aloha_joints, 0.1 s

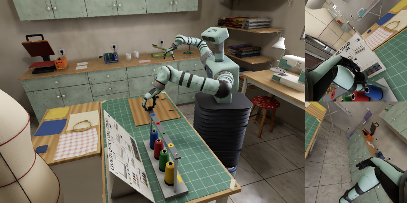R joints 138 116 -106 128 -130 103 -150, 400 -399 1142, 0 -1 -100, 91 -42 0, 81, tips 13 -10 103, 18 89 104, 3 90 105. L joints 81 93 -56 88 102 -95 79, 547 493 1118, 0 0 -100, -83 -55 0, 31, tips 16 -18 105, 20 -61 105, 5 -62 106. Torso joints 230. Base. Camera 488 1316 1607, 5 -88 -48, -100 -3 -4
[1.406, 1.617, -0.972, 1.543, 1.783, -1.654, 1.385, 0.39, 0.016, -0.018, 0.105, 0.020, -0.061, 0.105, 0.005, -0.062, 0.106, 2.405, 2.021, -1.842, 2.239, -2.266, 1.792, -2.618, 1.00, 0.013, -0.010, 0.103, 0.018, 0.089, 0.104, 0.003, 0.090, 0.105, 0.230, 0.000, 0.000, 0.000]

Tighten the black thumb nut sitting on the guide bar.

[1.572, 1.513, -1.138, 1.490, 1.821, -2.016, 1.997, 0.38, 0.013, -0.019, 0.105, 0.020, -0.060, 0.105, 0.005, -0.061, 0.106, 2.407, 2.022, -1.840, 2.239, -2.266, 1.794, -2.620, 1.00, 0.013, -0.010, 0.103, 0.018, 0.089, 0.104, 0.003, 0.090, 0.105, 0.230, 0.000, 0.000, 0.000]
